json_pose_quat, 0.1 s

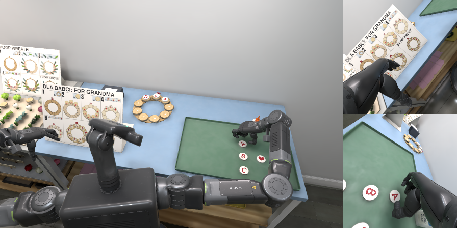R 363 -585 32, 1 0 -100, 60 80 1, 30, tips 16 16 107, 16 78 107, 6 44 74, -10 40 66, -22 39 59. L 339 308 147, 3 -3 -100, -79 61 -4, 96, tips 15 12 123, 21 -106 124, 4 -106 125, -13 -107 122, -28 -104 102. Base. Camera -246 -168 880, 70 -7 -71, -11 -99 -1
{"right": {"position": [0.363, -0.585, 0.032], "rotation": [0.004, 0.318, 0.948, 0.003], "gripper": 0.030, "thumb": [0.016, 0.016, 0.107], "index": [0.016, 0.078, 0.107], "middle": [0.006, 0.044, 0.074], "ring": [-0.010, 0.040, 0.066], "little": [-0.022, 0.039, 0.059]}, "left": {"position": [0.339, 0.308, 0.147], "rotation": [0.007, -0.444, 0.896, -0.020], "gripper": 0.096, "thumb": [0.015, 0.012, 0.123], "index": [0.021, -0.106, 0.124], "middle": [0.004, -0.106, 0.125], "ring": [-0.013, -0.107, 0.122], "little": [-0.028, -0.104, 0.102]}, "base": [0.000, 0.000, 0.000]}

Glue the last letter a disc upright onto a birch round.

{"right": {"position": [0.361, -0.587, 0.031], "rotation": [0.002, 0.319, 0.948, 0.001], "ring": [-0.010, 0.041, 0.065]}, "left": {"position": [0.339, 0.308, 0.146], "rotation": [0.007, -0.443, 0.896, -0.020]}}
